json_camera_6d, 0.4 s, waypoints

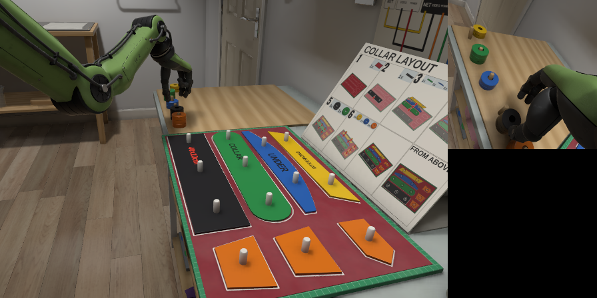R -145 -164 997, -4 89 45, 59 -34 73, 48, tips 15 15 124, 24 78 125, 6 78 126, -10 40 66. Base. Camera 397, 3 -89 -45
{"arm": {"position": [-0.145, -0.164, 0.997], "rotation": [-0.805, -0.293, 0.515, 0.592, -0.344, 0.729], "gripper": 0.048, "thumb": [0.015, 0.015, 0.124], "index": [0.024, 0.078, 0.125], "middle": [0.006, 0.078, 0.126], "ring": [-0.010, 0.040, 0.066]}, "base": [0.000, 0.000, 0.000]}

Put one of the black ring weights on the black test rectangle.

{"arm": {"position": [-0.145, -0.164, 0.994], "rotation": [-0.812, -0.288, 0.508, 0.583, -0.355, 0.731], "gripper": 0.049, "thumb": [0.015, 0.015, 0.124], "index": [0.024, 0.079, 0.125], "middle": [0.006, 0.079, 0.125], "ring": [-0.010, 0.040, 0.066]}, "base": [-0.001, 0.000, -0.004]}
